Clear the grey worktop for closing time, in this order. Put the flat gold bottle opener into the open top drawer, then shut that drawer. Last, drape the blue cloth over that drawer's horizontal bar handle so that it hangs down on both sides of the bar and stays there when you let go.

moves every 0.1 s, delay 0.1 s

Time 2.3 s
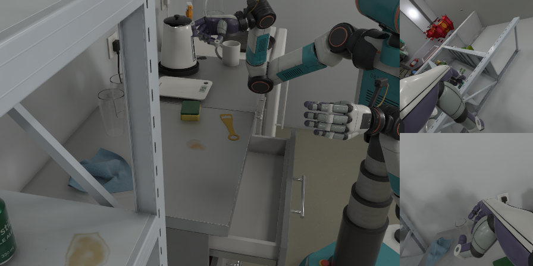C531 R501616571449552432415481549021t517520605i517575605m506537587r491531578l481532571e559669631 L559609458403496524521537590093t515510622i521397619m504395623r487394619l472399598e648694473

R509520501514493494500t501510498i502488496m500498496r500499496l502500497
R509521501514492495500t500501500i500499500m499500500r500500499l501500500
R510521502515492494500t501507498i501495499m500499498r500499498l501500499
R510520502515493494500t500496500i499505502m500501502r500500502l500501502
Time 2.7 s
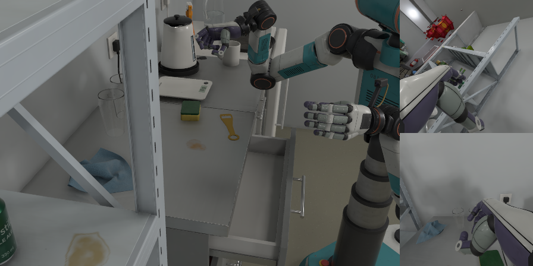C531 R505626572461570440409479535011t517526604i518568603m506536585r491531577l482532569e561667637 L559609458403496524521537591093t515510622i521397619m504395623r487394619l472399598e648694473

R510521501514493494500
R510521501514492494500m500501502e505489516
R510521501514492495500e507482523
R509521501514493495500e506481521
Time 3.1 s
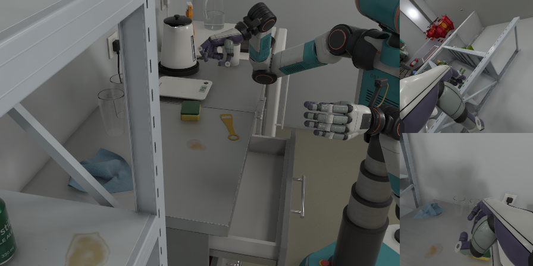C531 R510636573474585454404481519016t517523604i517572605m506536586r491531578l482533570e564662644 L559609458403496524521537591093t515510622i521397619m504395623r487394619l472399598e647694473

R510521500514493494500e503481517
R510522500514492494500e503477518
R510522501514492494500e502477516
R510521500514492495500
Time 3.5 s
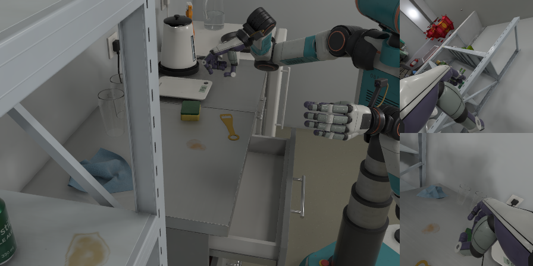C531 R515647574487595472401487504016t517523604i517572605m506536587r491531578l482533570e565652652 L559609458403496524521537591093t515510622i521397619m504395623r487394619l472399598e647695473

R509521499514493495500
R509522500514493494500
R509522500514492494500e496481505
R509528501511494496500e501478509
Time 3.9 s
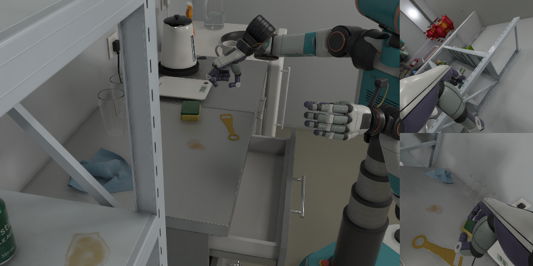C531 R520657575497600492401496491016t517523604i517572605m506536587r491531578l482533570e564645654 L559609458403496524521537591093t515510622i521397619m504395623r487394619l472399598e647694473

R510535502e510491511
R510537502501499499500e514507509
R508532501
R505525500 L500500499
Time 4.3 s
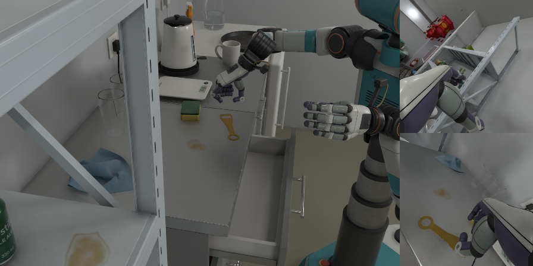C531 R523672576500600500401500486016t517523604i517572605m506536587r491531578l482533570e569645658 L559609458403496524521537590093t515510622i521397619m504395623r487394619l472399598e647694473

R504517500 L500500499
R503509501
hold
R500500500
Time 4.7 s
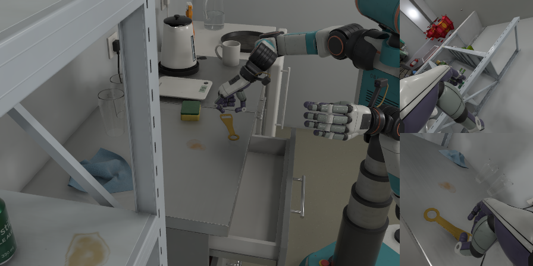C531 R525679576500600500401500486016t517523604i517572605m506536587r491531578l482533570e571648658 L559609457403496524521537591093t515510622i521397619m504395623r487394619l472399598e648694473

hold
R500500500
R500505499
R500514496500501501500
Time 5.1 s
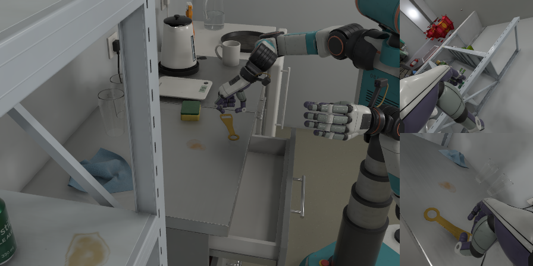C531 R525679576500600500401500486016t517523604i517572605m506536587r491531578l482533570e571648658 L559609457403496524521537591093t515510622i521397619m504395623r487394619l472399598e647694473

R500520495
R500523496
R500521498
R500516499
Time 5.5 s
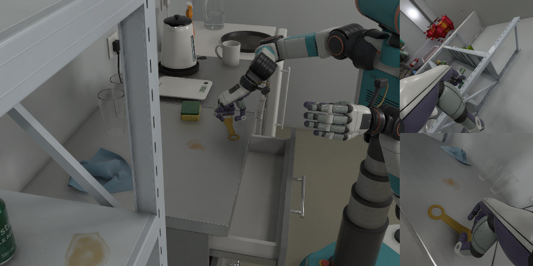C531 R525689574500600500401500487016t517523604i517572605m506536587r491531578l482533570e572654657 L559609457403496524521537591093t515510622i521397619m504395623r487394619l472399598e647694473

R501509500
hold
Ri500501501
Ri500501502
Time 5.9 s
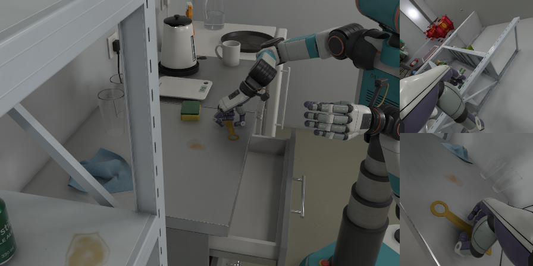C531 R525691574499600500401499487016t517523604i517572604m506536587r491531578l482533570e573654657 L559609457403496524521537591093t515510622i521397619m504395623r487394619l472399598e647694473

Rt500500501
hold
hold
Ri499501502
Rt500499500
hold
R501502501
Ri499502502
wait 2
Rt500502500i500498501
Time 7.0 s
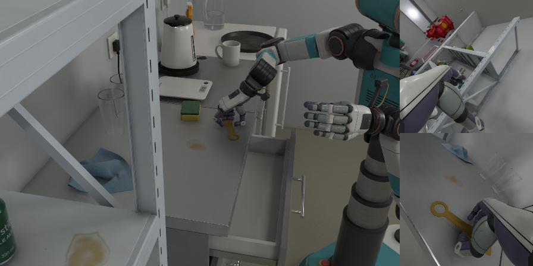C531 R525691574499600500401498487016t517523604i517572605m506536587r491531578l482533570e573654657 L559609457403496524521537591093t515510622i521397619m504395623r487394619l472399598e647694473

Rt501505500i501495500
R501503501
Rt500504500i500495500 L500500501
Rt500503500i500495500 L500500500
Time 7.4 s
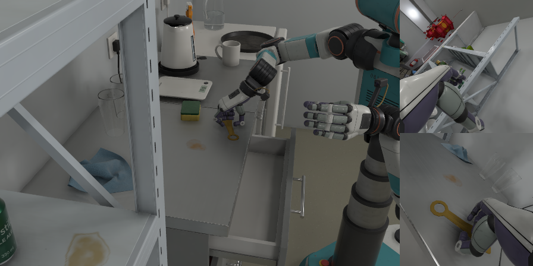C531 R524691574498600500401498487011t518527604i518568605m506536587r491531578l482533570e573654657 L559609458403496524521537590093t515510622i521397619m504395623r487394619l472399598e647694473

hold
Rt500499499i500499500r500500499l501500500
Rt500502498i501496498m500498496r500499497l501499497
R502503500r500499496
R502503500t500504499i501496499m500498496r500499496l502499496
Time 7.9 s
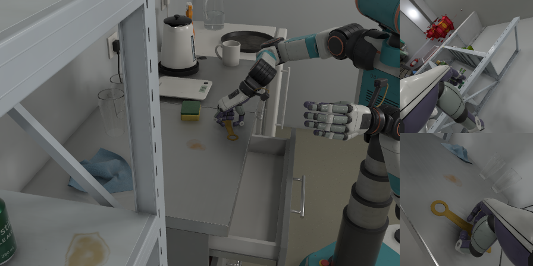C531 R524691574499600500401499487010t518527604i518567604m506536585r491531577l482532569e573654657 L559609457403496524521537591093t515510622i521397619m504395623r487394619l472399598e647694473

Rm500498496r500499496l502499496
Rm500498496r500499496
R501503500m500499496r500499496l501499496
Rm500499496r500499496l501500497
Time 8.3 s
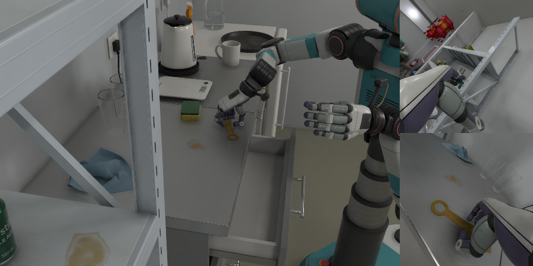C531 R524691574499600500401499487008t518527604i518567604m507533579r492529573l483531564e573654657 L559609458403496524521537591093t515510622i521397619m504395623r487394619l472399598e647694473

Rm500499496r500499496l501500497
Rm500499496r500499496l500500498
hold
Rm500500497r500500497l500500499
R501500500
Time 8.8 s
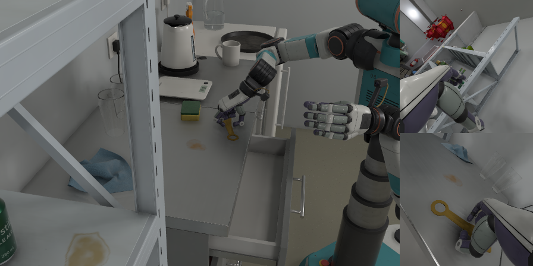C531 R524691574499600500401499487008t518527604i518567604m507532574r492528568l483530560e573654657 L559609458403496524521537591093t515510622i521397619m504395623r487394619l472399598e647694473

R501497500
R501493500
R501490500i500495498r500501498 L501499500
R501489500t500502499i500496499m500501501l501500501 L502499500
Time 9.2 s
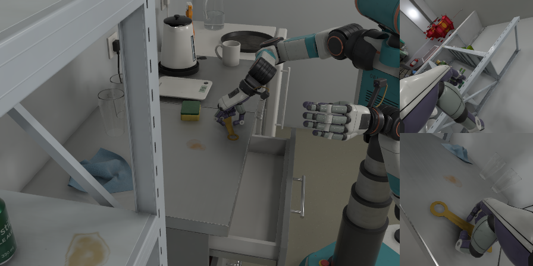C531 R525689574499600500401499487007t518527604i518567605m507532573r492528567l483531559e572653657 L558609457403496524521537591093t515510622i521397619m504395623r487394619l472399598e647694473

R501487500i500497499m500501503r500501500l500500503
R499482500
R500478497500501500500m500501503r499501501l500501504 L499500500
R506482486500503500500m500500503r499500501
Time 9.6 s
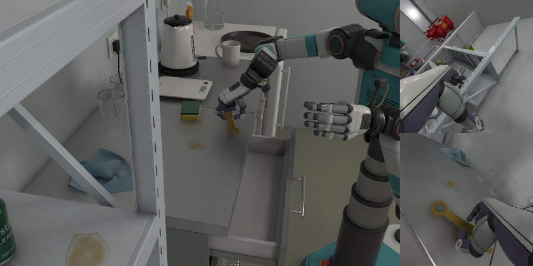C531 R525681573499600500401499488008t518527604i518567605m507533576r492529569l483531561e569652656 L559609457403496524521537590093t515510622i521397619m504395623r487394619l472399598e647694473

R511489474500505499500
R514494466500506499500e474530453
R516497463500506500500e473521451 L500500500
R515498466500505500500i501496498r500500499l501500501e473504459
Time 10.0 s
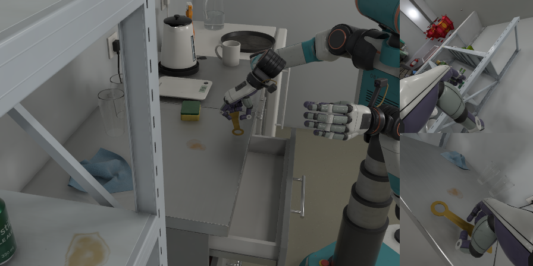C531 R531678559500600500400500496008t518527604i518567605m507533578r491529570l482531562e558662637 L559609457403496524521537591093t515510622i521397619m504395623r487394619l472399598e647694473

R513499470500504500500t500503498i501495498m500500499r500500498l501500500e470481470
R512499472500504499500t500504498m500500498r500500497e466464475
R512499473500505499500i501494498m500500497r500500496l501500499e467458473
R512500472500505499500m500500497l501500498e471459470
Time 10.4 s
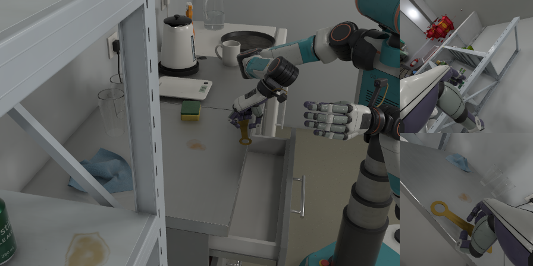C531 R536678546500600500400500504008t518527604i518567605m507533576r492530569l483531561e544650624 L559609457403496524521537591093t515510622i521397619m504395623r487394619l472399598e647695473

R513499470500505499500m500500497r500500496e475461462
R515499466500506499500l501500499e478463453
R516499463500506500500e483467447
R517499463500506500500e489472446
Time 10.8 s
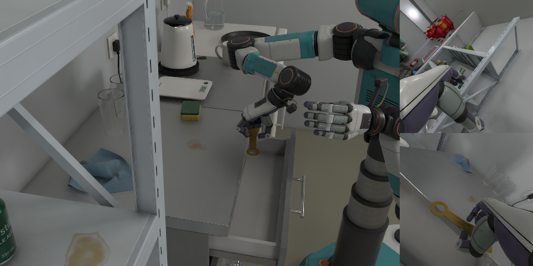C531 R543678531500600501401500513008t518527604i518567606m507533573r492529566l483531559e534633603 L559609457403496524521537591093t515510622i521397619m504395623r487394619l472399598e647694473

R516504464500507499500e495480447
R515512466500507499500e499487452
R512522474499505500500e502491462
R507532485e503495475
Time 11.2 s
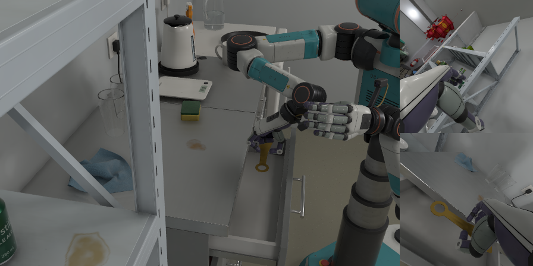C531 R549684517501600501403500522008t518527604i518567606m507533573r492529566l483531559e533627582 L559609457403496524521537591093t515510622i521397619m504395623r487394619l472399598e647695473

R504538494e502498485
R502539499e502501489
R500540500e502509492
R499540500e503518494
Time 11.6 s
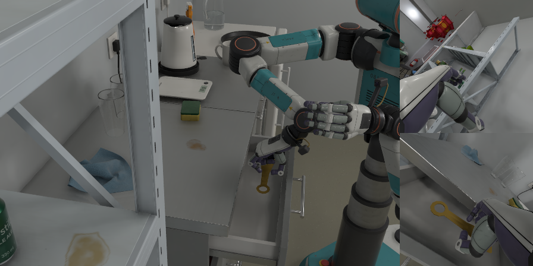C531 R550702515501600500403500523008t518527604i518567606m507533573r492529566l483531559e535628576 L559609457403496524521537591093t515510622i521397619m504395623r487394619l472399598e647695473

R498538501e503521498
R497534501e504519498
R496529501e504520501
R496525502500500500500e503520503
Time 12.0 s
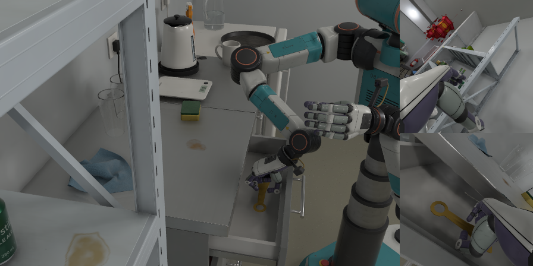C531 R548718515501600500403501522008t518527604i518567606m507533573r492529566l483531559e536637575 L559609457403496524521537591093t515510622i521397619m504395623r487394619l472399598e648694473

R497519502
R498513501t500503499 L500499501
R499508501t500502500i501496498m500500501r499500500l501500502
Rt500502499m500500503r500500501l501500503
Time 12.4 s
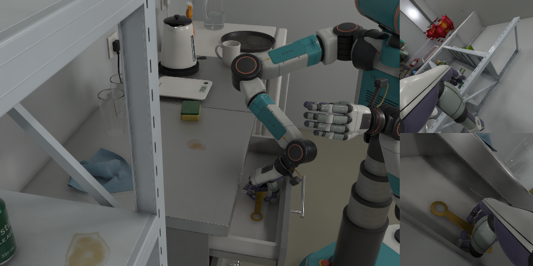C531 R547725516501600500403501522008t518527605i518567606m507533573r492529566l483531559e537642576 L559609457403496524521537591093t515510622i521397619m504395623r487394619l472399598e647695473

Ri500496498r500500502l501500504
Rm500500503
hold
hold
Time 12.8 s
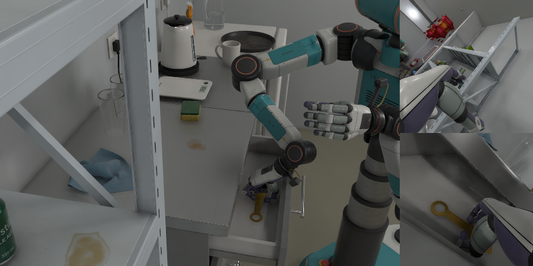C531 R547725516501600500403501522008t518527605i518567605m507533577r492529569l483531562e537642576 L559609457403496524521537591093t515510622i521397619m504395623r487394619l472399598e647695473

hold
hold
R501499500
hold
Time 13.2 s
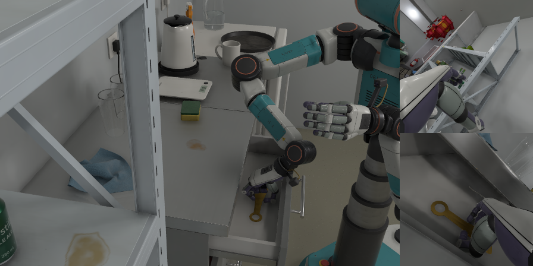C531 R547725516501600500403501522008t518527605i518567605m507533577r492529570l483531562e537642576 L559609457403496524521537591093t515510622i521397619m504395623r487394619l472399598e647695473

L501499500
hold
L499500500
R499502501
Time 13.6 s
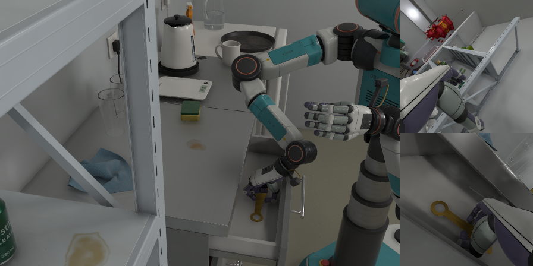C531 R547725516501600500403501522008t518527605i518567605m507533577r492529570l483531562e537642576 L559609457403496524521537591093t515510622i521397619m504395623r487394619l472399598e647695473

R500504501
R500505500
R500505500
R501505500
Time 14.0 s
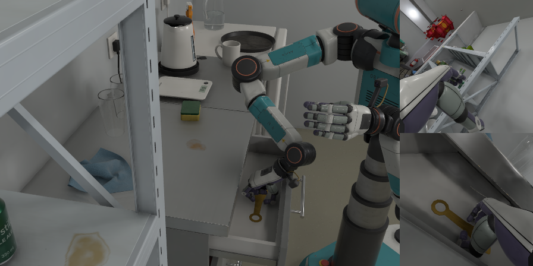C531 R547726516501600500403501523008t518527605i518567605m507533577r492529570l483531562e537643576 L559609457403496524521537590093t515510622i521397619m504395623r487394619l472399598e647695473

R501499500 L500500500
hold
hold
hold
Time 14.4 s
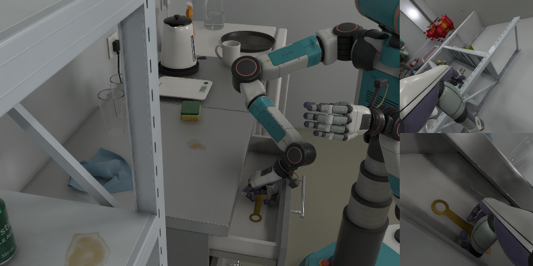C531 R547726516501600500403501522008t518527605i518567605m507533577r492529570l483531562e537643576 L559609457403496524521537591093t515510622i521397619m504395623r487394619l472399598e647695473

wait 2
Rt499501499i500498499r499500500l500500501 L503507503497501500500
Rt500499500i500499500r500500499l499500500 L507517506494501499500
Ri500501500r500500499l501500500 L511528508491502498500
R501499500r501500500l501500500 L514536511488503498500
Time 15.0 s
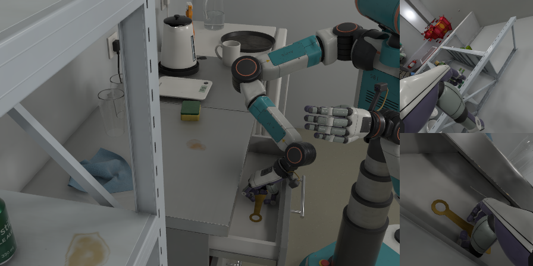C531 R547726516501600500403501522008t518527605i518567605m507533577r492530570l482530562e537643576 L561615459403499526523542588093t515510622i521397619m504395623r487394619l472398598e658698474

R501494500t500499500i500502500l501500500 L516540513487503499500
R501488500t499497500i499504500m500501503r500500502l500500502 L517542514486503499500
R501482500t499496500i499505500r499500503 L517544514486503498500
R503476500m500501503r499501506l500500502 L517544513486503498500
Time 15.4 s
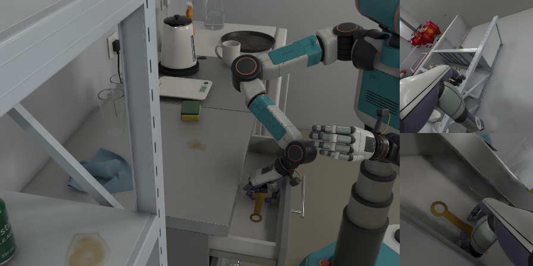C531 R547723516501600500403501522012t518524605i517570605m507533578r493530571l483530563e537641576 L568633465405507529527559576093t515510622i521397619m504395623r487394619l472398598e684699477

R505466499m500501503r499502506l500501502e496481500 L516544513485503498500
R506458499i500501500m500502506l500502507e496476499 L516544514485503498500
R505453499e496475501 L517543514486504498500
R504451499m500501503r500500501e496473502 L517543514486504497500
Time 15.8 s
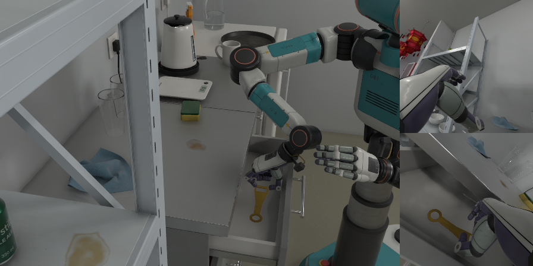C531 R549706515501600500403501522016t517522605i517573605m507535584r491531577l483531567e535631577 L575654471406517530532574560093t515510622i521397619m504395623r487394619l472398598e705693479

R501451498m499501502e498459497 L516544513486503497500
R496452497501499500500e500446497 L516544514486503498500
R488458493503495502500e503452497 L517543514486503498500
R480466489506490503500 L516543514486503498500
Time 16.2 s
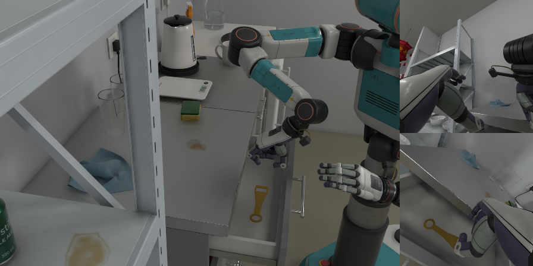C531 R548685514500600501402500521017t517522605i517573605m506536586r491531578l482532570e535611576 L583674477408527530537584540093t515510622i521397619m504395623r487394619l472398598e716688481

R472471485508487504500 L516544514485504498500
R468474483508486504500 L516544514485504497500e511496506
R467476483508485504500 L516543514486503497500e509498509
R466477484508485505500 L516543514486503498500
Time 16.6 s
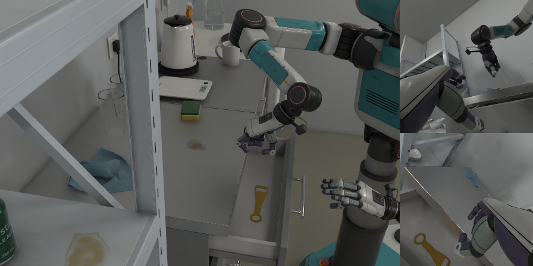C531 R535672508493599512400493500017t517522605i517573605m506536586r491531578l482532570e536603576 L590694483411536527542589518093t515510622i521397619m504395623r487394619l472398598e721686485

R465479486507486505500 L516544514486503498500
R463484489507486505500 L515543514486503497500
R460489492507485505500 L505537514487503497500
R458493495508485505500 L493530514490502498500
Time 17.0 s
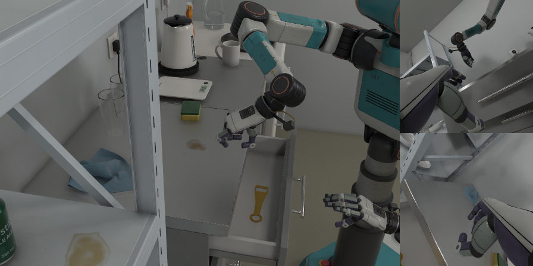C531 R519664502482596521404487477017t517522605i517573605m506536586r491531578l482532570e537599577 L597714489413544521545589497093t515510622i521397619m504395623r487394619l472398598e722687488

R457494497508485505500 L481517511494501499500
R457494497507485505500 L476505509
R457496497507486505500 L478501505
R457497496507486505500e500500502 L485500503
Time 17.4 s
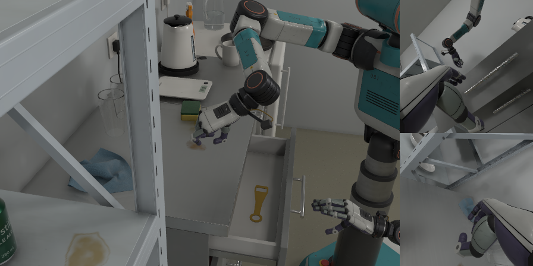C531 R499661501470591528412485454018t517522605i517573605m506536586r491531578l482532570e536600580 L588720494414547519546588490093t515510622i521397619m504395623r487394619l472398598e714692489

R457496496507485505500 L493499501
R457495497507485505500
R457496498507485504500
R457496498507486504500 L500500501
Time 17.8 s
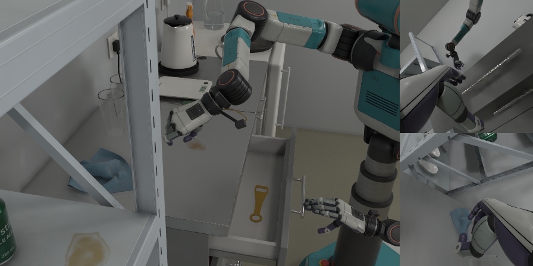C531 R479659499458585530426487434018t517522605i517573605m506536586r491531578l482532570e536601579 L585720494414547519546588490093t515510622i521397619m504395623r487394619l472398598e712694488

R460497498507486505500e500504493
R463497498507487505500
R469496498505489504500
R475498498504491503500
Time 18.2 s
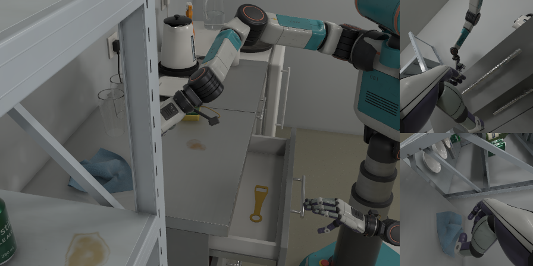C531 R461657498446579530442491419018t517522605i517573605m506536586r491531578l482532570e536604576 L585720495414547519546588490093t515510622i521397619m504395623r487394619l472398598e712694488

R483499499503494502500
R489499499501496501500
hold
hold
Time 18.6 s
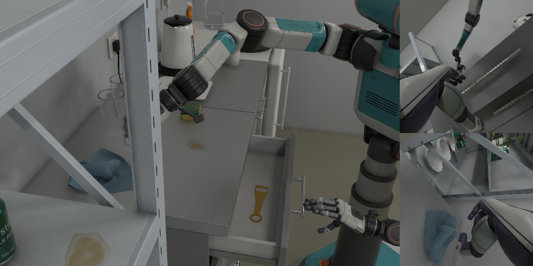C531 R453656497442576528449493414018t517522605i517573605m506536586r491531578l482532570e536606574 L585720495414547519546588490093t515510622i521397619m504395623r487394619l472398598e712694488

hold
R500500500
hold
L498499500
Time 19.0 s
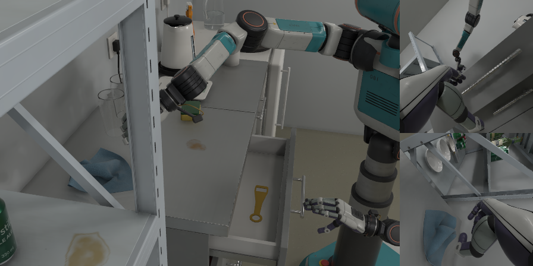C531 R453656497442577528449493414018t517522605i517573605m506536586r491531578l482532570e536606574 L585720495414547519546588490093t515510622i521397619m504395623r487394619l472398598e712694488

L488499503
L477500506
R500500501 L469500507
L467500507
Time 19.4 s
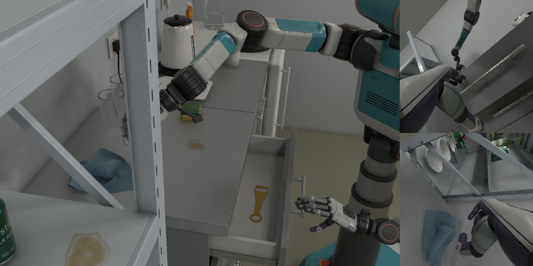C531 R453656497442577528449493414018t517522605i517573605m506536586r491531578l482532570e536606574 L576720497414547519546588490093t515510622i521397619m504396623r487394619l472398598e705697488

L466500508
L463500509m500497500
L464500508m500497500
L466499508m500496500
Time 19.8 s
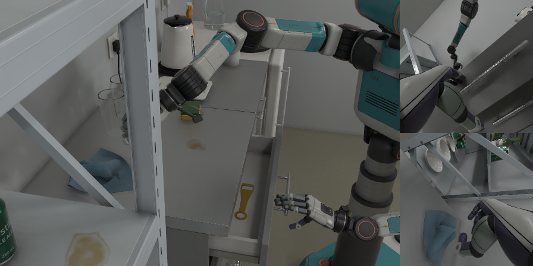C531 R453656498442577528449493414018t517522605i517573605m506536586r491531578l482532570e536606574 L561721500414546519545589490093t515510622i521397619m504397623r487394619l472398598e691702488

L468499507
R500500500 L471500507
L474500507m500495499
L476499506
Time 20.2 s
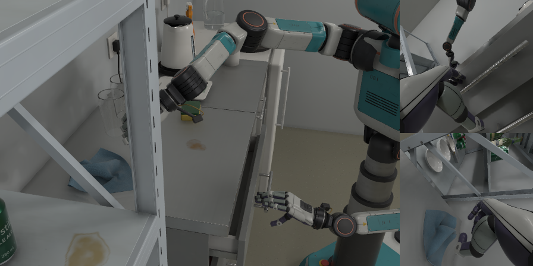C531 R453656497442577528449493414018t517522605i517573605m506536586r491531578l482532570e536606574 L548721503414547519545589490093t515510622i521397619m504397624r487394619l472398598e678704489

L478499505m500495499
L480499505
L484499504m500494498
L486499503
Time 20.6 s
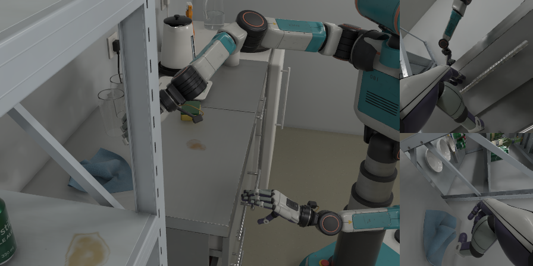C531 R453656497442577528449493414018t517522605i517573605m506536586r491531578l482532570e536606574 L539720505414547519546588490093t515510622i521397619m504396623r487394619l472398598e670705490

L489500503e488498503
L491499503m500494499e490498503
L495499502e494499501
Lm500497500e498500499
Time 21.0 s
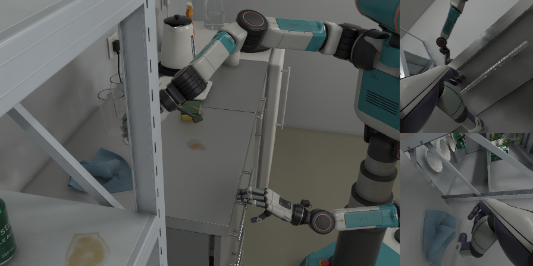C531 R453656498442577528449493414018t517522605i517573605m506536586r491531578l482532570e536606574 L535720506414547519546588490093t515510622i521397619m504391622r487394619l472398598e666704492

Lm500503501
Lm500504501
Lm500504501
hold
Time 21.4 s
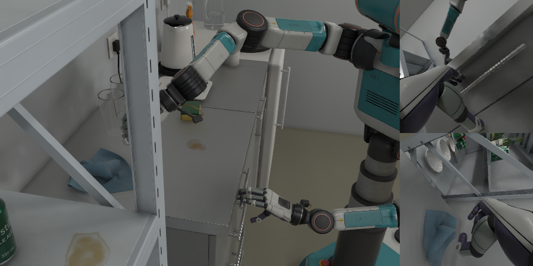C531 R453656497442577528449493414018t517522605i517573605m506536586r491531578l482532570e536606574 L535720506414547519546588490093t515510622i521397619m504394623r487394619l472398598e666704491

L499500500
L497500500
L495499501
L495499502
